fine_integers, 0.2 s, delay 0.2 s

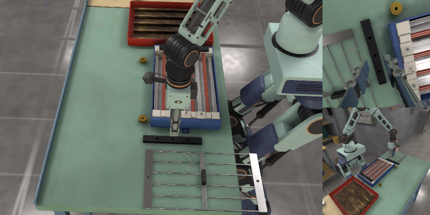R 417 281 72, 0 -1 -100, 1 -100 1, 34. Base. Camera 476 982 941, -2 -66 -75, -100 -2 4
41730,28092,7188,31358,138,-35,3418,0,0,0

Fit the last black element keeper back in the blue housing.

41747,28372,6190,31471,9,-5,3418,-7,9,0
